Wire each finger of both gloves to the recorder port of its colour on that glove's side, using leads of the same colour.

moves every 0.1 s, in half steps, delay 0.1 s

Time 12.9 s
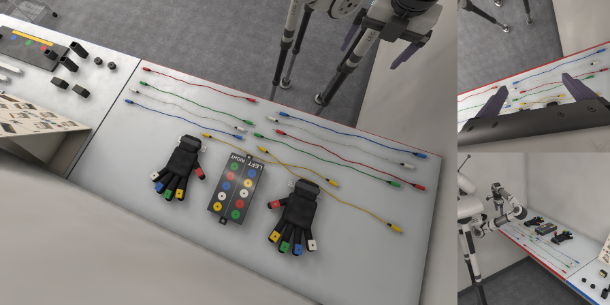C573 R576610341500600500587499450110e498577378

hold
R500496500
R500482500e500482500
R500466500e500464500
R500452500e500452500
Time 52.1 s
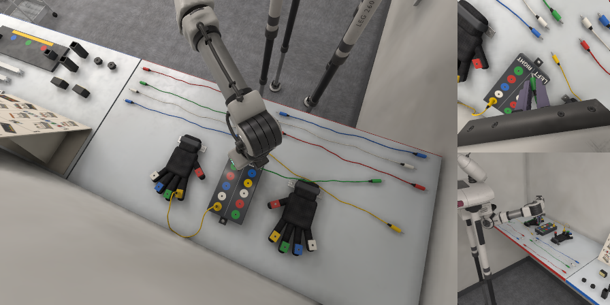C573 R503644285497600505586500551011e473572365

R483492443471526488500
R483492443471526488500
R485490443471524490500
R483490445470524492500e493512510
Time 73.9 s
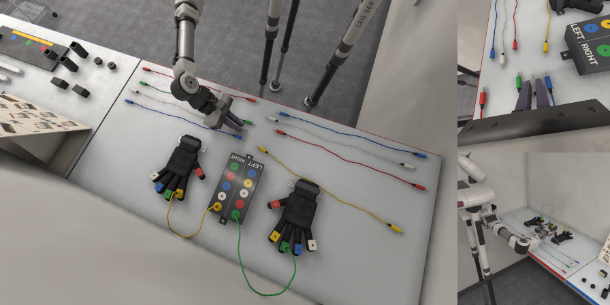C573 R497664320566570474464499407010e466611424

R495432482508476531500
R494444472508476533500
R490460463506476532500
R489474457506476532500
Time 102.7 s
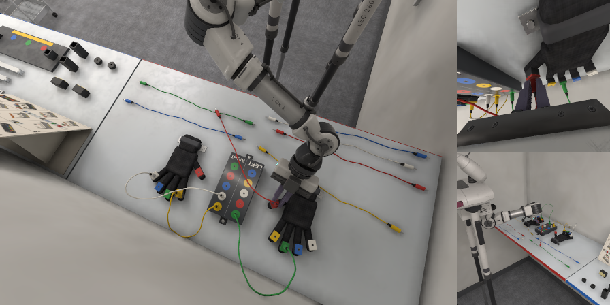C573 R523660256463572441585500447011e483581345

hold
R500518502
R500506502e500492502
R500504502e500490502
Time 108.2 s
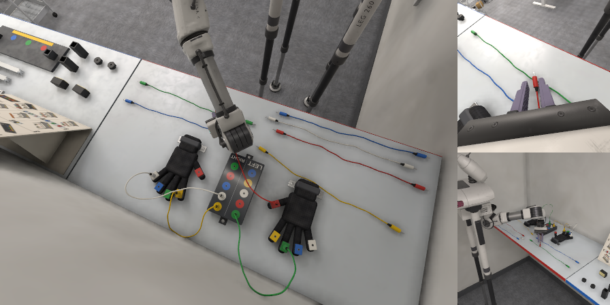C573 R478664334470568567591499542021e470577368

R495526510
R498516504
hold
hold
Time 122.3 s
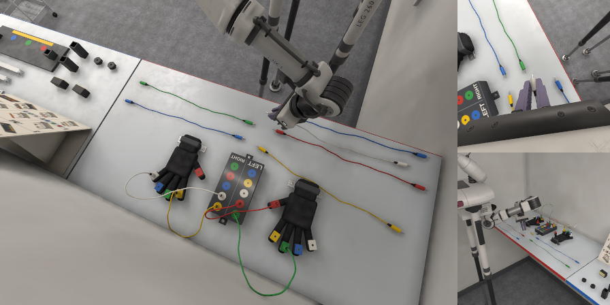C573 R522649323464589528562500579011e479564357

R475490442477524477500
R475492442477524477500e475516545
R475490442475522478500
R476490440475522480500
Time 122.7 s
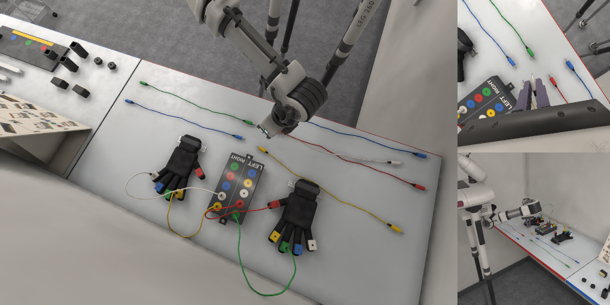C573 R518647311484597518574499567011e473567368

R476490440473524480500
R476492440473524480500e482524533
R475490442471522482500
R478490441471522484500
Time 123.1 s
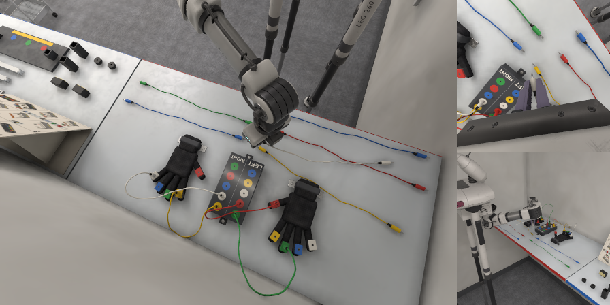C573 R512644299500600501584499554011e469572375

R476490440471524486500
R478490441471524486500e489524523
R476490440469524486500e491522521
R478490441469522488500
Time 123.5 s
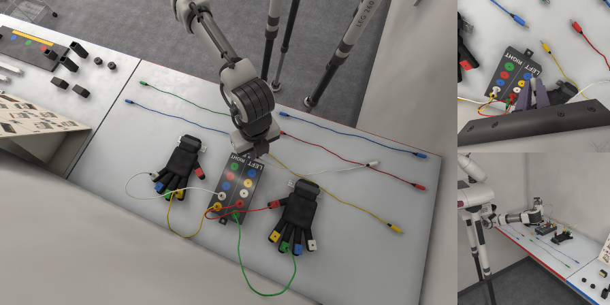C573 R508642287509598480592500539011e466578380

R476488440469522490500
R476488438468524492500
R476490438466524492500e495522510
R479498445466524494500
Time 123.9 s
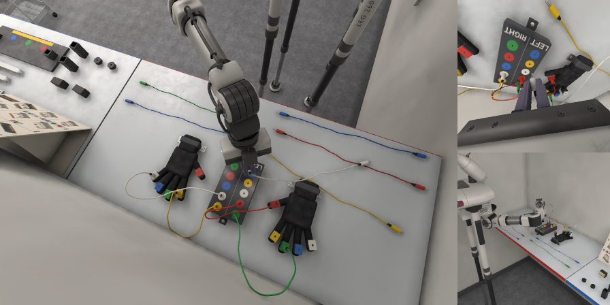C573 R503640274510590458597500524011e465583383

R481508451466522496500
R486532461468522496500
R493552476470520496500
R501558488480514499500
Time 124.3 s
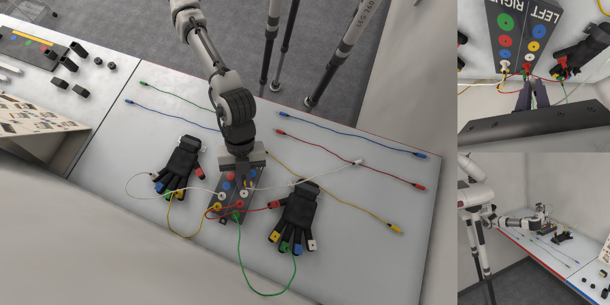C573 R499643265505578438600500508011e464589385

R502548496490506499500e500540504
R500532500e500518502
R500516502
R500506500
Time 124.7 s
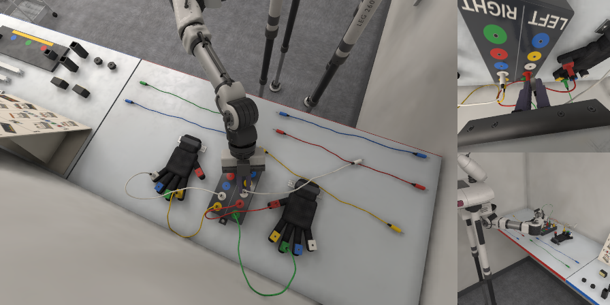C573 R499652264503574432600500503011e463598386

R500500500
hold
hold
hold
R498508500498502500500
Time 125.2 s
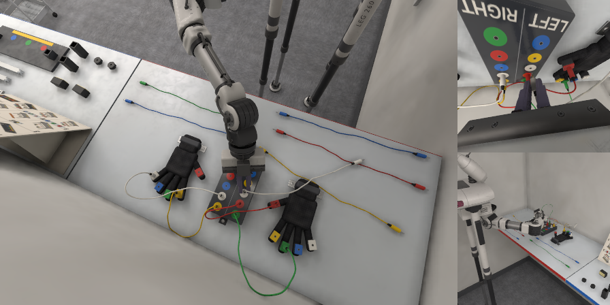C573 R499652264503574432600500503011e463599386

R498516500
R498516500
R500512498
R500512500
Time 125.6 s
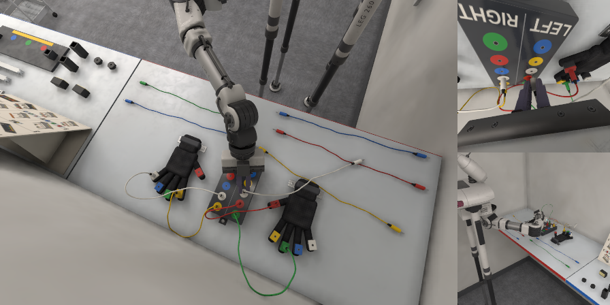C573 R499655264502573432600500503011e463601387

R500518500
R500524500
R500530500
R500534500
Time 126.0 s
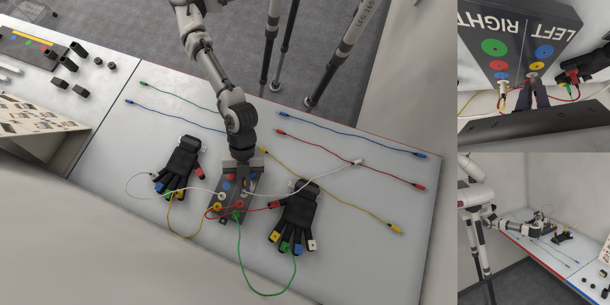C573 R499657264502573431600500503011e463604386

R500538500502500500500e502516496
R502532502e502506492
R502530502
R502516502
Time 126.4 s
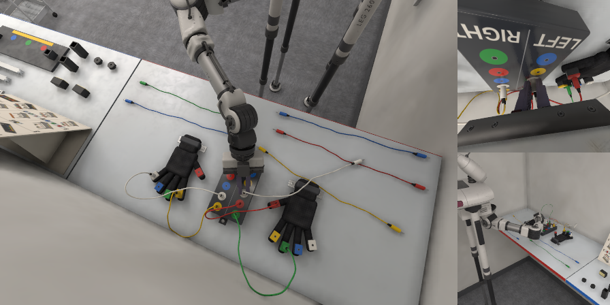C573 R499660264501571429600500502011e464606387

R502504500
R502502500
R502500500
hold
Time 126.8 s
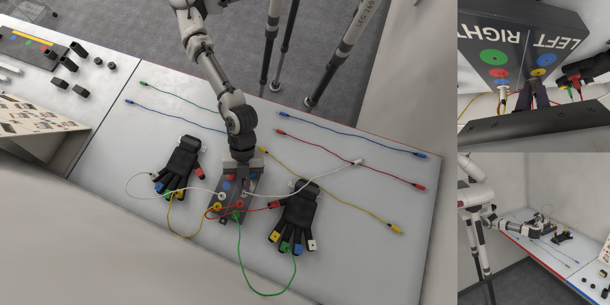C573 R499660264502572431600500502011e463605387

hold
R502500500502500500510
hold
hold
hold
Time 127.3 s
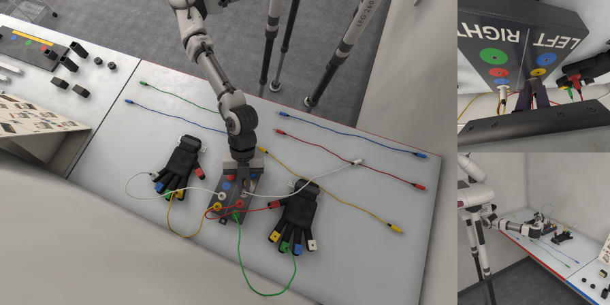C573 R499660264501573432600500502011e464604386

hold
hold
R498490508502502500500
R497470524506506500500
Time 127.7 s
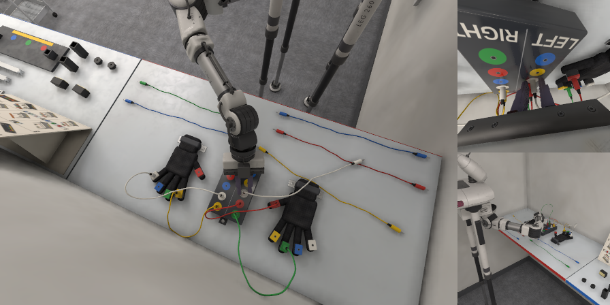C573 R499660264502573432600500502021e464604386

R502446540512512499500
R511428551520520499500
R527432550526524500500e503422482
R546452537528526498500e511426455
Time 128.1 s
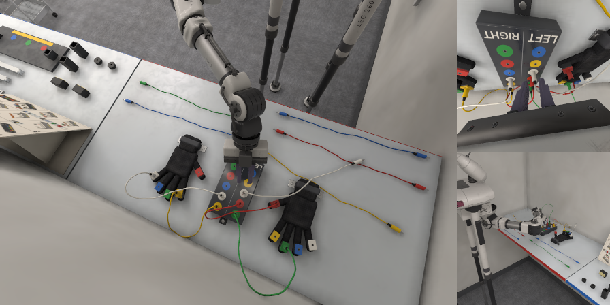C573 R500648272495580440600500492021e463596388

R561476524530526496500e518444429
R571490514530528494500e523462415
R573496511530526494500e527468414
R575498511531526492500e533478412
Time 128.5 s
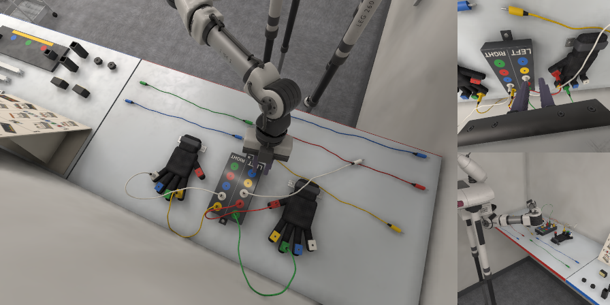C573 R513644277489591459597500474021e466584376

R574498509529526490500e535486418
R576498509529528488500e537490422
R574498509527528488500e538494428
R576498509527526486500e538504432
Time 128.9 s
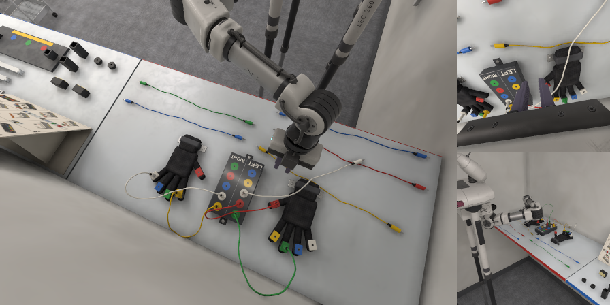C573 R528643279490598481590500456021e473581360

R576498509527526486500e536508440
R576498509525526484500e535512444
R576500509525526482500e533514452
R574500509523526479500
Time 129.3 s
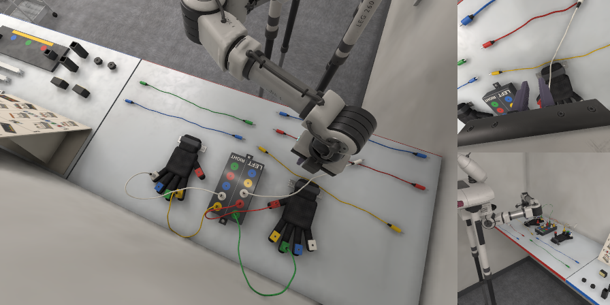C573 R543643281499600500580501441021e481582347

R574500509523526479500
R574498509521526479500
R576498507521526477500
R576498507519526477500
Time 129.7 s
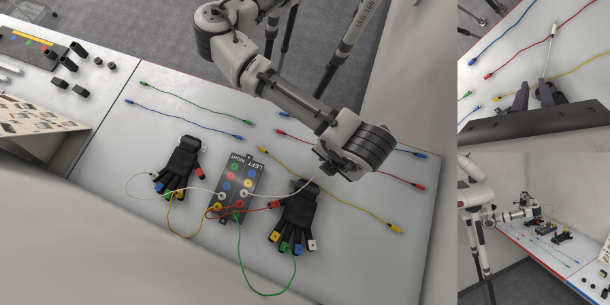C573 R559643283515598515568501427021e486586339

R574502507517526477500e515532481
R570504508518526475500e507530486
R562512506516526475500
R552522505514526475500
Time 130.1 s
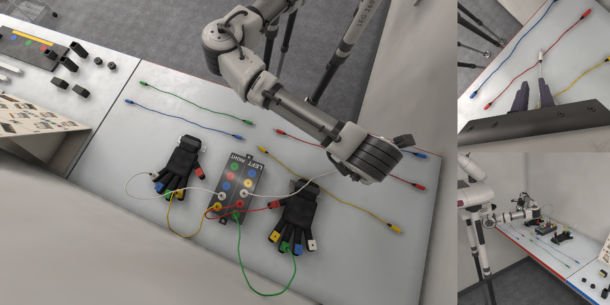C573 R573643285535591523554501416021e490593335

R538538504512524475500
R522554503511522477500
R510560501509518479500
R502552498505516484500
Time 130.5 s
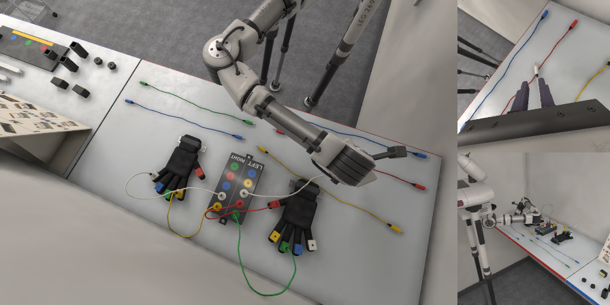C573 R580651285553581524540501408021e488604337

R500536500503510488500
R500520502502506494500
hold
R500502498
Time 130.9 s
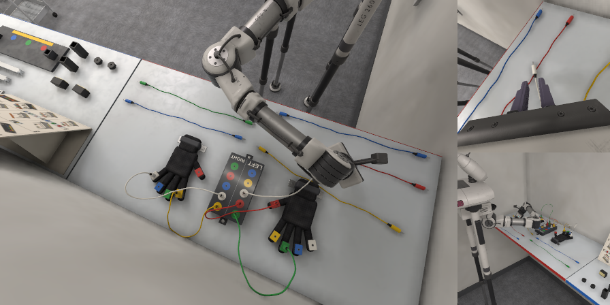C573 R580658285560577522533501406021e487614341

Re498492498
R500500500
hold
hold
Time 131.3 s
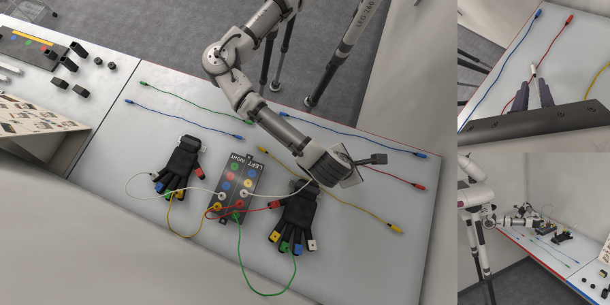C573 R580658285560577522534501406021e486613341

hold
R516506507500500498500
R533514512500500494500
R545520517502502494500
R543524517502502494500
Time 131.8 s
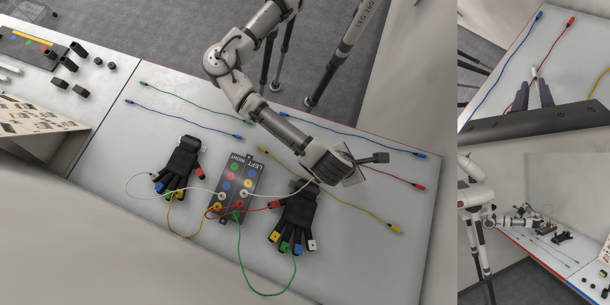C573 R583659286561576522534500406021e487614340

R533526514
R522526507
R514526503
R510524503
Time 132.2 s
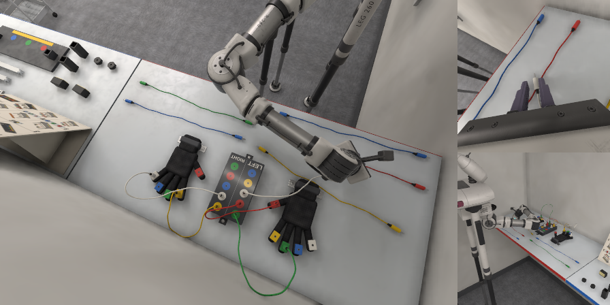C573 R590664289564574522533500406021e489619339

R504516502
hold
hold
R500500500500500498479
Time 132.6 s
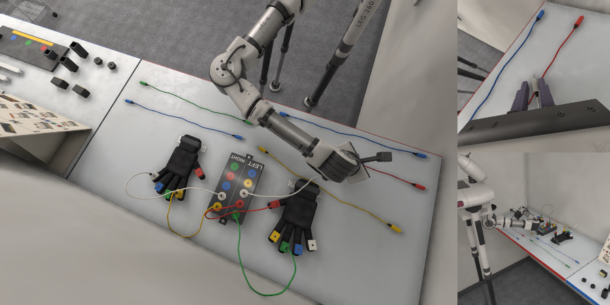C573 R591668289564574522533501405021e490621339

hold
hold
hold
hold
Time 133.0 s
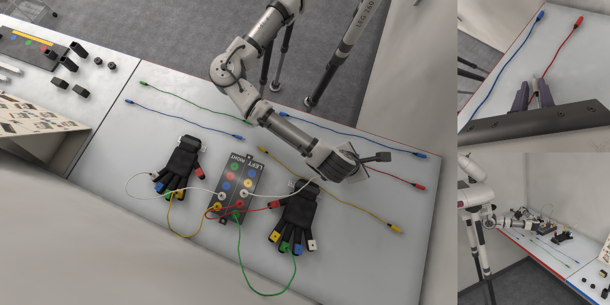C573 R591668289564573522533500405017e490621340

hold
hold
hold
R500476500498498508500e499468490
R498448496495498516500e501438478
